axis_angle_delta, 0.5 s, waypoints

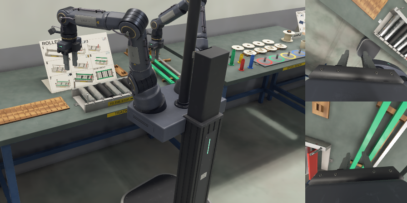R 481 -278 124, 0 0 -100, 24 -97 0, 34. L 268 447 332, 0 -1 -100, 34 -94 0, 43. Base. Camera -1012 1174 981, 62 -61 -49, -67 -74 6

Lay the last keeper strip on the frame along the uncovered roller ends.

right position: -0.4 -15.3 -7.0; rotation: -0.01 0.00 -1.00 28.2
left position: 0.0 0.0 0.0
base: 0.0 0.0 0.0
